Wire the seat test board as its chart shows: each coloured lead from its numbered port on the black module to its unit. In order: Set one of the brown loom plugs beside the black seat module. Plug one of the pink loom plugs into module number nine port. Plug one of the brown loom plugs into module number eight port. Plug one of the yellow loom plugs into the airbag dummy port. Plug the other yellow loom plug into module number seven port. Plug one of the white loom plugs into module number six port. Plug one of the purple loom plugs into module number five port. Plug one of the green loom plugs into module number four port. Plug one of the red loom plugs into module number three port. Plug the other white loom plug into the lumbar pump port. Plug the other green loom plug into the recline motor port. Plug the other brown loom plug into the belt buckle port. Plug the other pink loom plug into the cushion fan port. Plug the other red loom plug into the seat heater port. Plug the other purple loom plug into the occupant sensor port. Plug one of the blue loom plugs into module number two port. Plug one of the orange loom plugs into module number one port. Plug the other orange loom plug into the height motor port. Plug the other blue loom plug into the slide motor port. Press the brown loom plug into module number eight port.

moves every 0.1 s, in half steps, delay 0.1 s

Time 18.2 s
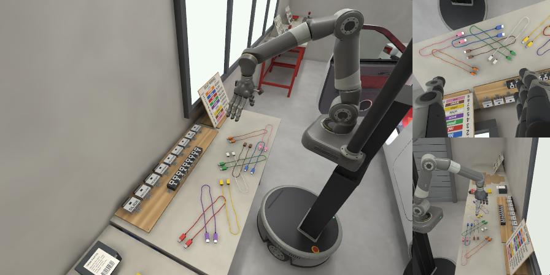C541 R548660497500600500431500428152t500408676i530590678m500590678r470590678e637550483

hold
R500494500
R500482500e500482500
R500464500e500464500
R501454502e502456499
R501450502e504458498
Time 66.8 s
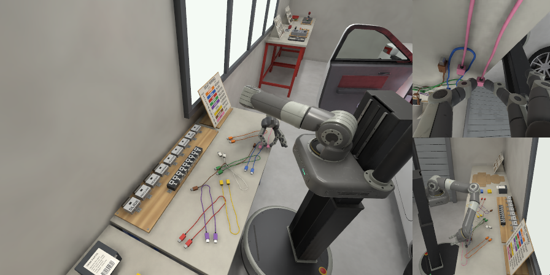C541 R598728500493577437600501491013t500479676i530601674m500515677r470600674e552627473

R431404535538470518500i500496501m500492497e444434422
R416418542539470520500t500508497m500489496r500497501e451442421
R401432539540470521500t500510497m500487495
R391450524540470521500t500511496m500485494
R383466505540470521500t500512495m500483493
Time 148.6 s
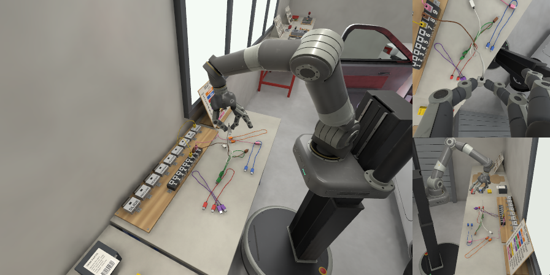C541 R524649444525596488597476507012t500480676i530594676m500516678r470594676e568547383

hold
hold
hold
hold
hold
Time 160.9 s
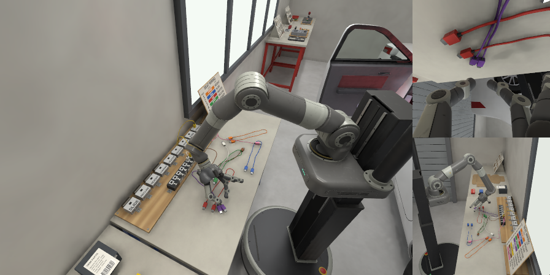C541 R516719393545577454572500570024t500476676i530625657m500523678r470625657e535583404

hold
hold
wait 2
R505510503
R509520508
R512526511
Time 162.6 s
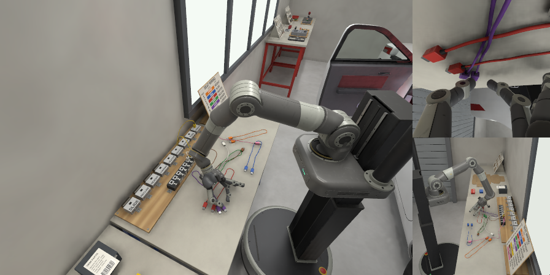C541 R519730396545576454572500570024t500476676i530625657m500523678r470625657e531591406

R517500512
R519500511
R519500511
R513498510
R508498507
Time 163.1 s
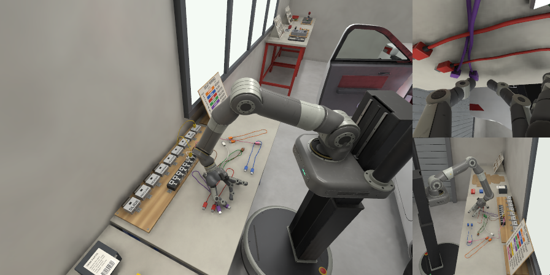C541 R524730398545576454572500569024t500476676i530625657m500523678r470625657e532589408

R505500503
R501500502
R496490498
R493480495
R488474492
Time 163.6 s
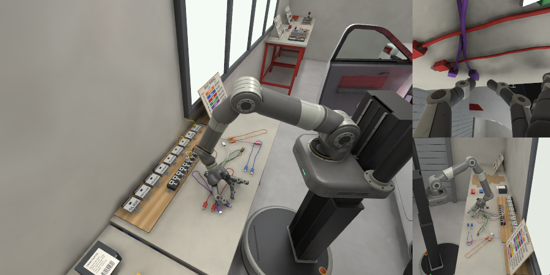C541 R525729399545576454572500569024t500476676i530625657m500523678r470625657e532588408

R483474488
R488484492
R497496497
R500500500
hold
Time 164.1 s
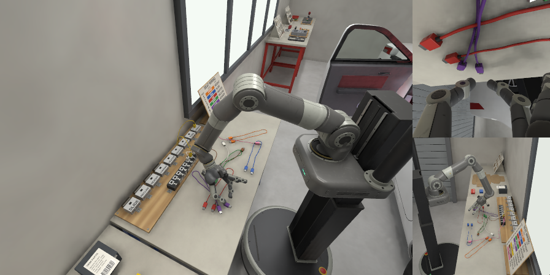C541 R522724397545577454572500569024t500476676i530625657m500523678r470625657e534585406

hold
hold
R499504498500490500500
R495510497500478500500
R491512495500470500500
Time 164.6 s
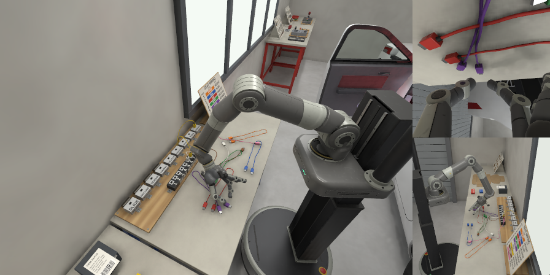C541 R522725397547576456568500573024t500476676i530625657m500523678r470625657e533586406

R492514496500466500500
R495516497500466500500
R495518497501466502500
R496520498500474500500
R499520498500482500500
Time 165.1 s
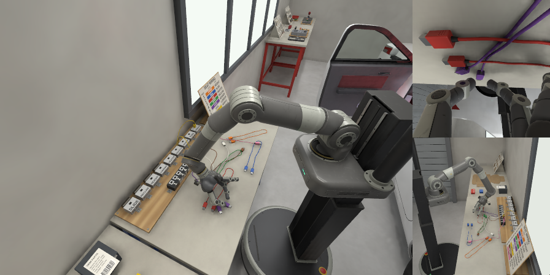C541 R520730396558577473542500591024t500476676i530625657m500523678r470625657e531593399

R501520502
R500516500
hold
hold
hold
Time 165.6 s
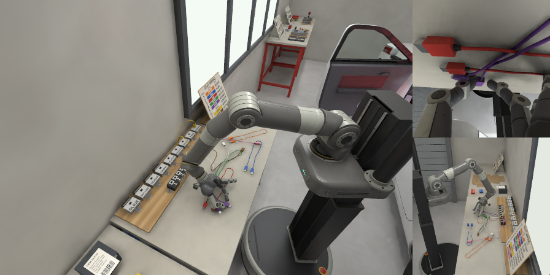C541 R520733397560577476537500593024t500476676i530625656m500523678r470625657e530597397

R500502500500498500500t500499500
Rt500505500m500495500
R500502500500500500500
Rm500495500
Rt500505500m500495500
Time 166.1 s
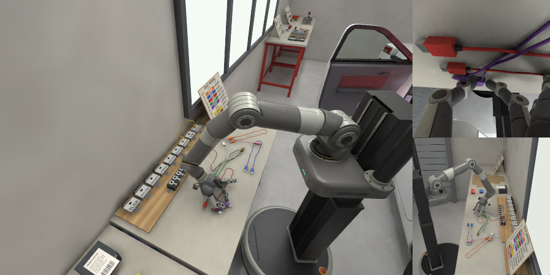C541 R520733396560577477536500593018t500478676i530625656m500519678r470625657e530597397

Rt500501500m500499500
R501502502t500506498i500497502m500492497r500498501
Rt500512495i500493506m500484493r500495504
Rt500516494i500493506m500478491r500491507
Ri500492506r500492506
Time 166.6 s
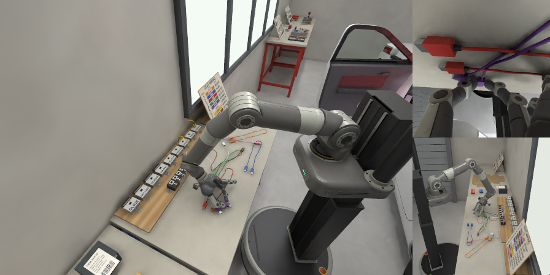C541 R520733397560577477536500593013t500480676i530623658m500516677r470618663e530597397

Ri500492506m500480492r500494504
Rr500498502
Ri500492506
hold
Rr500500499
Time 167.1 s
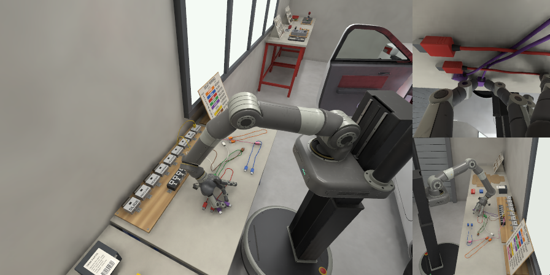C541 R520733397560577478536499593012t500481676i530620660m500516677r470608670e530597397

R500502497i500492506r500498501
Rr500496502
Rr500493504
hold
hold
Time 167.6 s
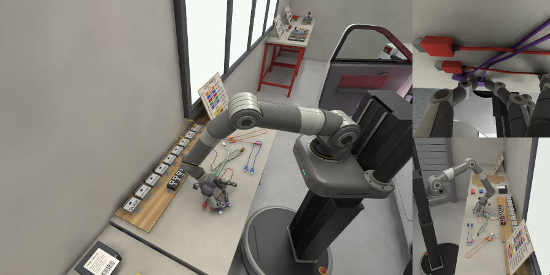C541 R520733397560577478536498593012t500481676i530619661m500516678r470605672e530597396

Ri500492506r500496502
R500490500
R500468500
R497440493501500507500i500492505r500498501
R488414476508500519500t500510496i500492505m500486494r500497501e545400461
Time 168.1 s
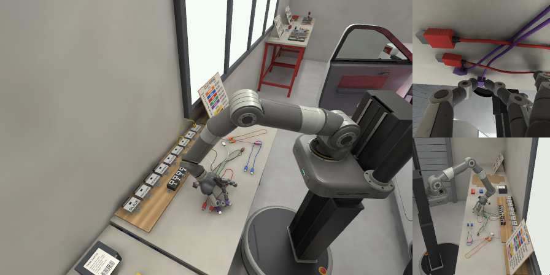C541 R520730397560577477536499593012t500481676i530613666m500516678r470599675e531594397

R480400460514500530500t500511496i500492505m500484494r500498501e567380443
R467398447516500536500t500512495i500492505m500482493r500498501e582382439
R454398447517500537500t500514495i500492504m500480492r500498500e591394444
R445396470519500539500i500492504r500499500
R442396501519500539500i500493504r500499500
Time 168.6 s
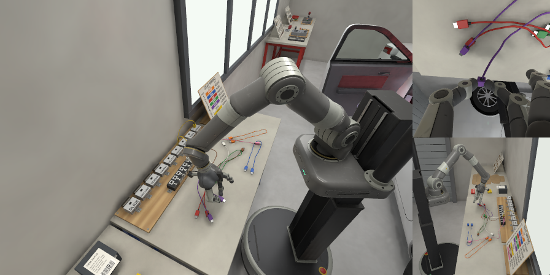C541 R510701385532594489537498593012t500481676i530600673m500516678r470595676e550564383

R442402537519500539500
R444418564519502539500
R448448588520502540500
R456476608521502539500
R462496615523502538500
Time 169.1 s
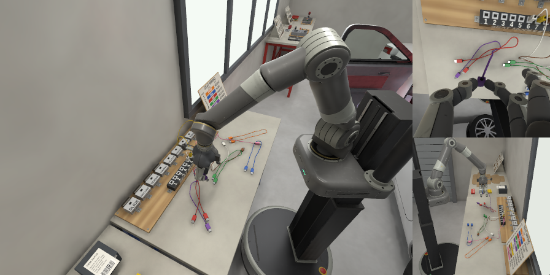C541 R494680402494600507540496592012t500481676i530595676m500516678r470595676e570546382

R465508619526502538500
R464520617526500538500
R460532612526500538500
R452548603526502538500
R448564591525502537500
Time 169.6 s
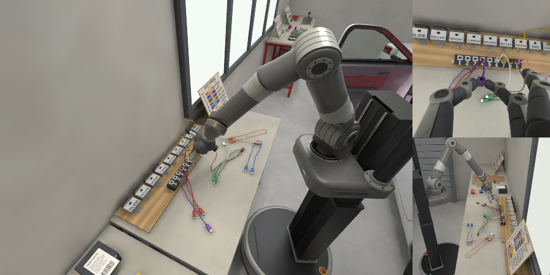C541 R484683430463589526542491590012t500481676i530595677m500516678r470595676e568547385

R445576575525500537500
R446584564522500536500
R458588547518500529500e411608508
R468586531514500520500e428602507
R481570518507500512500e450580502
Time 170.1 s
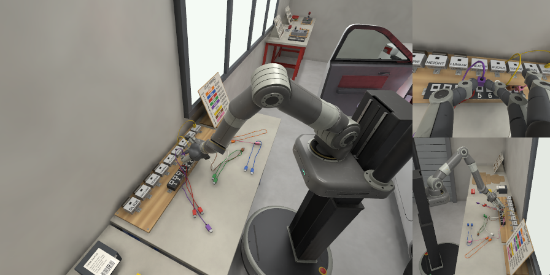C541 R467705451438565543547487587012t500481676i530595677m500516678r470595676e544570387

R492550506e471552503
R498526501e487526500
R500510503t500511496i500499500m500484494r500499500
Rt500506498m500491497
hold
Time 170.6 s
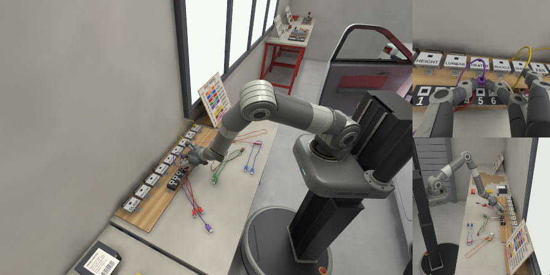C541 R465713453435562544547487587013t500481676i530594677m500517678r470594676e537582388

hold
R510504502500496500500
R515508503499490498500
R517508505499488498500t500508497m500489496r500501500
R515510503499488498500t500509496m500487495
R508512501t500510496i500501500m500485494
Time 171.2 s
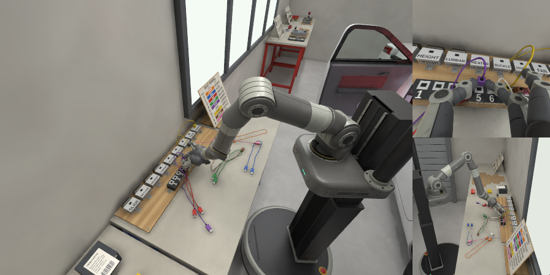C541 R468715453433562540542487590013t500481676i530594676m500517678r470594676e537581392

R503514500t500509496m500487495
R500512500t500507497i500499500m500489496r500499500
R500508500t500506498i500499500m500490497
R500508500
R500510500t500507498
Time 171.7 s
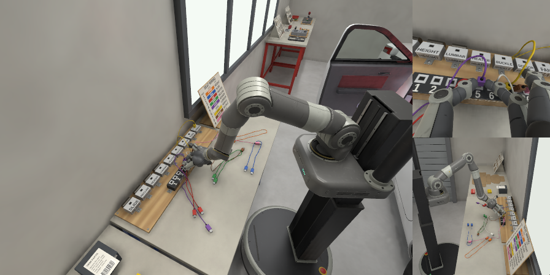C541 R469718454432563538539487591013t500481676i530594677m500517678r470594676e535583395

R500510500r500501500
R501510502t500508497m500489496
Rt500509496m500487495
Rt500511496m500486494
Rt500512496m500484494
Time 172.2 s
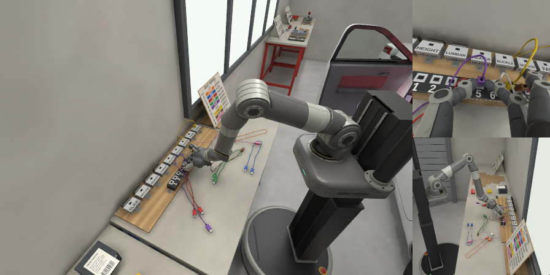C541 R469719453432562538539487591013t500480676i530594676m500516678r470595676e535585395

Rt500513495m500482493
Rt500514495m500480492
hold
R501506502500502500500t500517493i500501500m500476489r500501500
R500512500500508500500t500523489m500467483
R497518500502514499500t500524489m500466482
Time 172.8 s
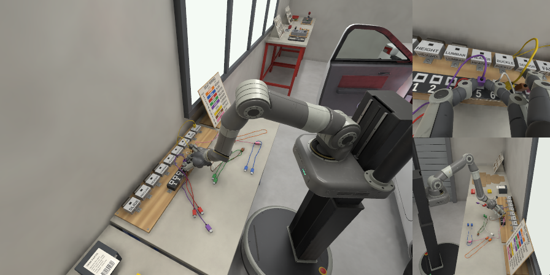C541 R469720453432562539540487591012t500481676i530595676m500516677r470595676e534585395

R496522501503514497500r500499500
R496524501503512497500
R497528503502506496500
R498530504
hold
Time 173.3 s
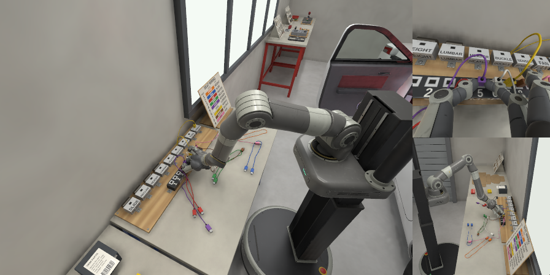C541 R468722453436562546548484586011t500482675i530595676m500517677r470595676e534590387

R498522504
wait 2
R500510503
R502502499t500522491
R502500499t500516493i500507496m500474488r500508496
Rt500505498i500517491m500490496r500520489
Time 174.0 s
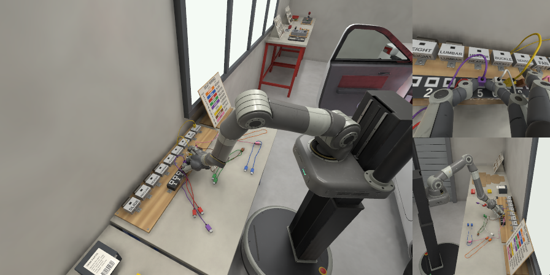C541 R468722453437562546548484586011t500482675i530595676m500517677r470595676e534589387

Rt500497500i500522486m500502500r500522487
Rt500495501i500520486m500503501r500520487
Ri500513490m500503501r500514489
R502500499t500496501i500509493r500508493
R506494495t500499500i500505496m500503500e504498486
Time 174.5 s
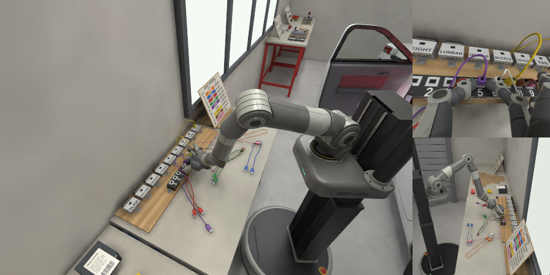C541 R469722453437562546548484586017t500479676i530620661m500519678r470621660e534589386

R514486491t500498500m500505500e509488482
R526474481t500498500m500503500e516474482
R534464478m500501500e523460481
R538452474e532446482
R541442472499502496500
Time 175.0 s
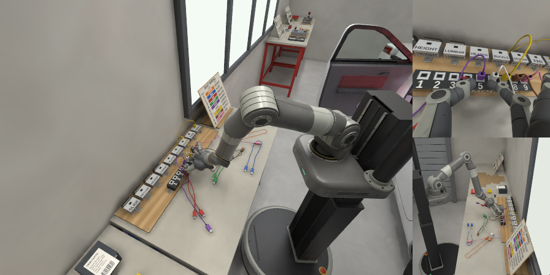C541 R474717449437562546548484586024t500476676i530625657m500523678r470624657e538583382

R541432462494502487500
R538430449491500479500
R527438435490500475500
R514450422490500475500
R503460415488500476500
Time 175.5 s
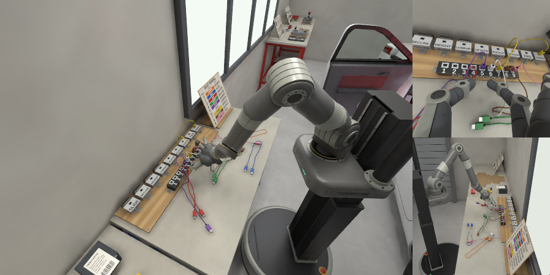C541 R485699436446573542546483587024t500475676i530625657m500523678r470625657e555561376

R497466417490500478500
R495470421491500479500
R496472426493500482500
R498478440496502488500
R497486458
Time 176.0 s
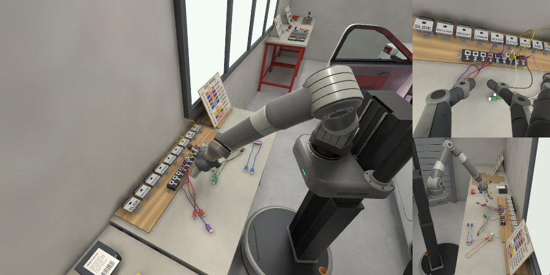C541 R485690416460585535542483589024t500475676i530625657m500523678r470625657e571560355

R498492478
Re503496500
hold
hold
hold
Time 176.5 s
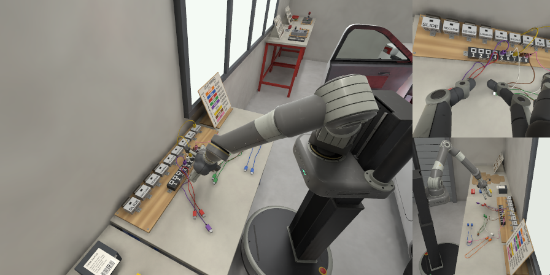C541 R485688409464586535543482589024t500475676i530625657m500523678r470625657e575561350

hold
R498506481492500493500
R496512460484500487500
R493520434474500477500
R494526413465502469500
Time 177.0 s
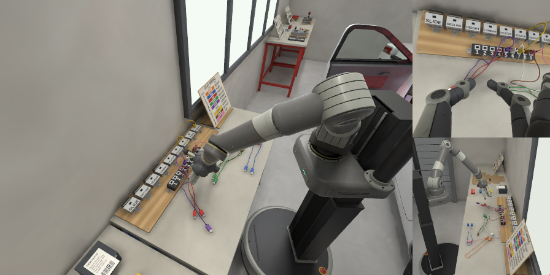C541 R485689404468590530542485590024t500475676i530625657m500523678r470625657e573561352

R492528404462502466500
R490530402462502466500
R492530404461502465500
R492532404461502465500
R491538407461502465500
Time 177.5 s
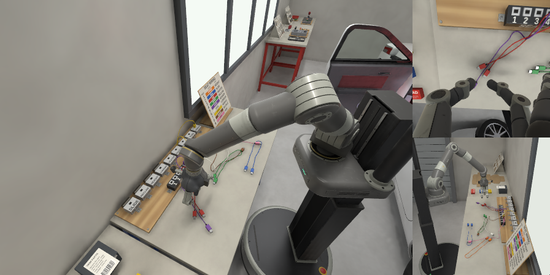C541 R483697377498600498542503591024t500475676i530625657m500523678r470625657e559566361

R494544413460502466500
R494554438465502469500
R495562468473502476500
R499552486483502488500
R500534497492500496500
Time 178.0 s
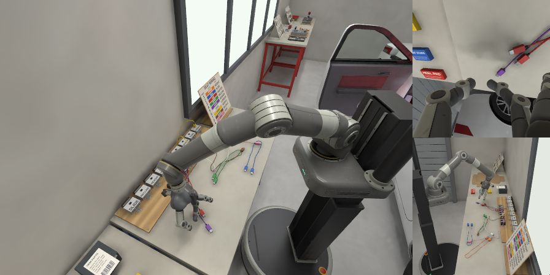C541 R482711357527591468547516587024t500475676i530625657m500523678r470625657e541586371

R502516499
hold
hold
hold
hold
R488510504500514500500
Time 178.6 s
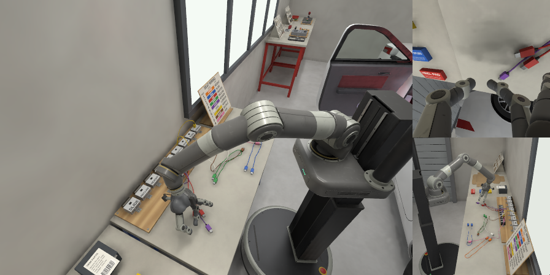C541 R482715356528589465547519586024t500475676i530625657m500523678r470625657e538590372

R474520506500528500500
R467528506500536500500
R465532508500538503500
R477536506500532503500
R487534503500522500500
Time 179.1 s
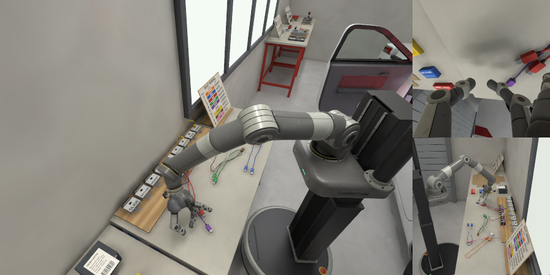C541 R476721357519589459567519572024t500475676i530625657m500523678r470625657e536594374

R496528501500510500500
R498518501
R500508500
R503506500
R510504497
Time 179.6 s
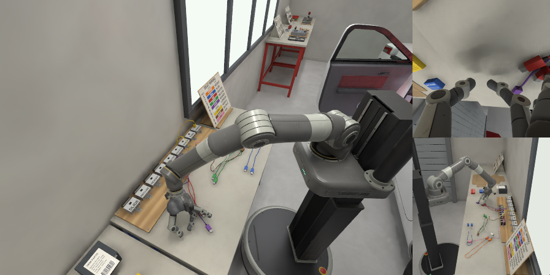C541 R474727358515589458574518565024t500475676i530626656m500523678r470625657e535598374

R519504492i500498501
R533504484e513482484
R544502478i500497502e518476478
R550502473i500497503
R551502474i500500501
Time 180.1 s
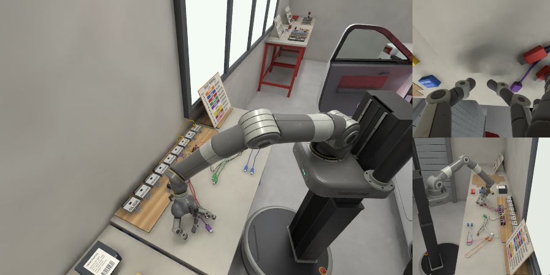C541 R480727355515590459574518565024t500475676i530626655m500523678r470624657e537595370

R551502474
R550502475i500496504
R550502473i500495504
R550502473i500494506
R548502474i500494505
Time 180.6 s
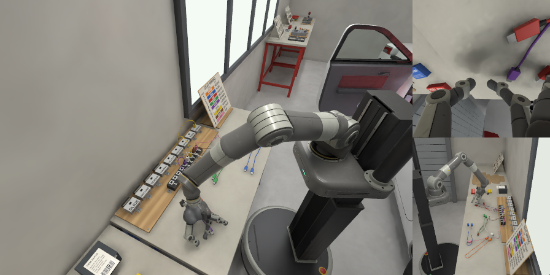C541 R493728348515590459574518565024t500475676i530627654m500523678r470625657e543588365

R546502478i500494505
R538502480i500494505
R530502483i500495505
Ri500494505
R506496495i500495505
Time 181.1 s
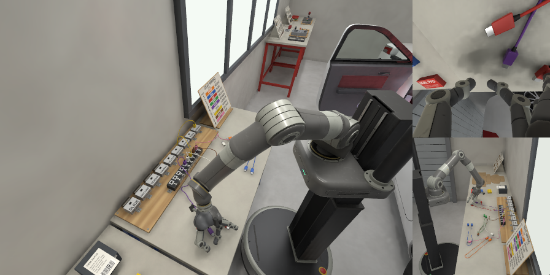C541 R504727343515590459574517565024t500475676i530625657m500523678r470625657e547583361

R503462497494504499500
R501426504492508499500
R501414540489514496500i500502498
R504426574484518490500i500504496
R503454603481520489500
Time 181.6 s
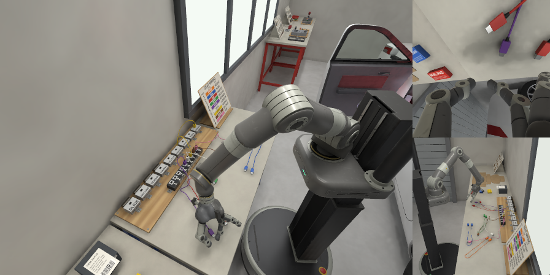C541 R505714345514588454578519560024t500475676i530620661m500523678r470625657e551573366

R505480617481522489500i500505496
R506490621483524488500
R507494623486524489500
R506494621486524489500
R507494620488524489500e476518579
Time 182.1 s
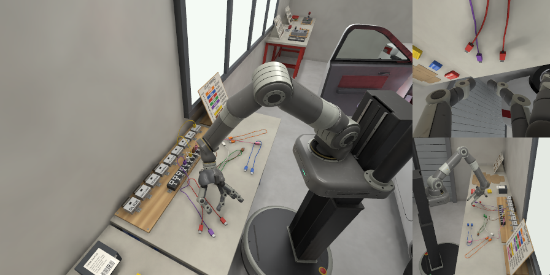C541 R506707376509578438591519538024t500475676i530624657m500523678r470625657e544569390

R507494620491524489500
R506494619492526491500
R506492619494528489500
R509492619497528490500
R508494617500526490500
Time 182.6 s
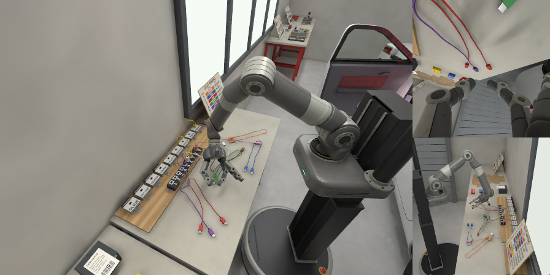C541 R508705406501572431598513515024t500475676i530625657m500523678r470625657e540573412

R508498615502526490500
R507516610505528491500
R506538596507526489500
R503562557508522491500
R501574520508516494500
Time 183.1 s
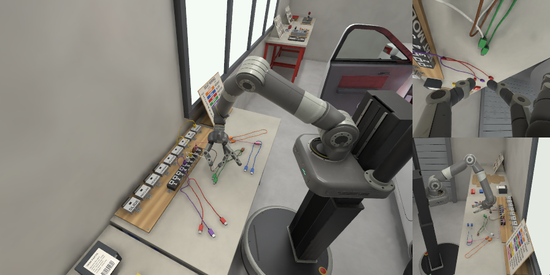C541 R510708440489574434599502486024t500475676i530625657m500523678r470625657e539580428

R500560500
R500536497503502500500
R500516500
hold
hold
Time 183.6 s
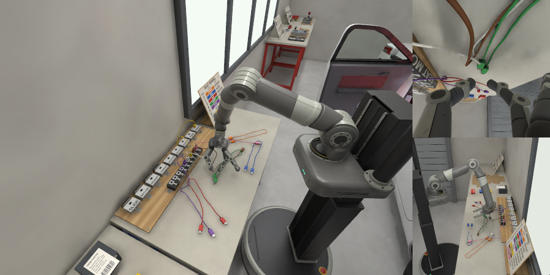C541 R510721443487576437598500479024t500475676i530625657m500523678r470625657e535589430

R502500499
hold
hold
hold
R500512500
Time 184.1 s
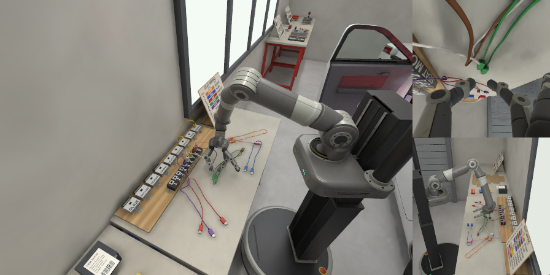C541 R510721443487577437598500479024t500475676i530625657m500523678r470625657e535589429

R498526501
R500536503
R500538503
R501536502
R500530500
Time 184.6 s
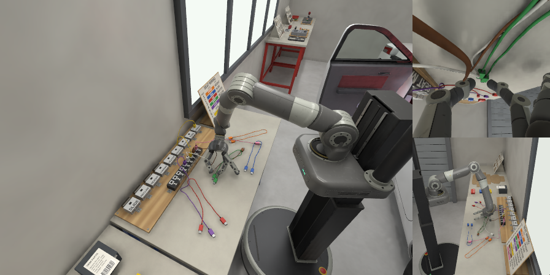C541 R510729443487576437598500479024t500475676i530625657m500523678r470625657e533595431

R500522500
R500514500
hold
hold
hold
